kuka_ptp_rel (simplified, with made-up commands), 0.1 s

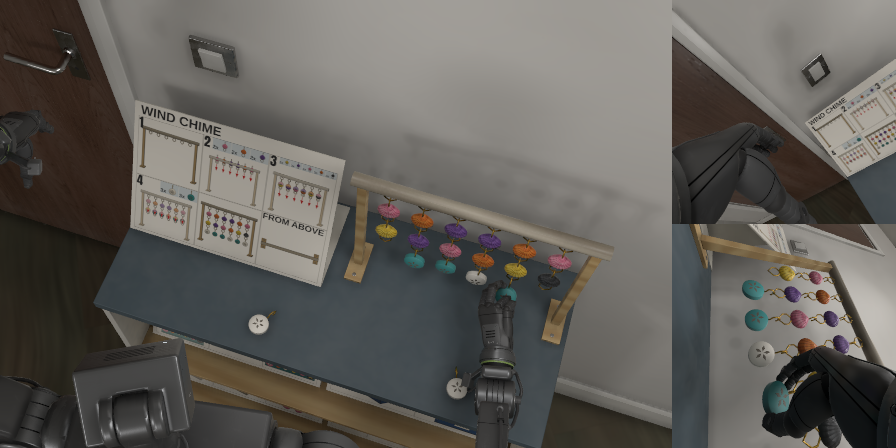R joints -19 50 3 89 41 22 -32, 506 -484 865, 84 -38 -39, 55 54 64, 37, tips 13 14 105, 20 63 105, 5 63 106, -9 36 47, -18 35 43. L joints -10 124 33 107 108 -66 36, 478 308 1237, 0 0 -100, -100 0 0, 81, tips 13 10 103, 18 -89 104, 3 -90 105, -11 -90 102, -24 -88 86. Torso joints 722. Base. Camera -169 -264 2455, 44 7 -90, 15 -99 0

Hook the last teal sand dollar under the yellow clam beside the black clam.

R: PTP_REL {A1 -1.26, A2 -0.24, A3 1.01, A4 1.08, A5 0.13, A6 -0.21, A7 -0.35}
R: GRIP(42.6)
R: SET_index({index_x -0.2, index_y 1.6, index_z 0.0})
R: SET_middle({middle_x 0.0, middle_y 1.3, middle_z 0.0})
